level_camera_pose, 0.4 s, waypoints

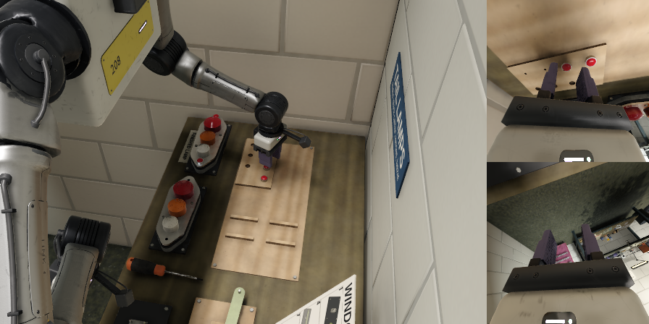R -341 824 452, -35 90 -25, -12 -31 -94, 44. L 65 952 992, 0 100 -1, -58 -1 -82, 34. Camera 1010, -1 70 72, 100 1 0
R415706363465590475488469406044 L516738498500600499442499418034

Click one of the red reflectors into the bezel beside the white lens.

L517741498500600499455499411034
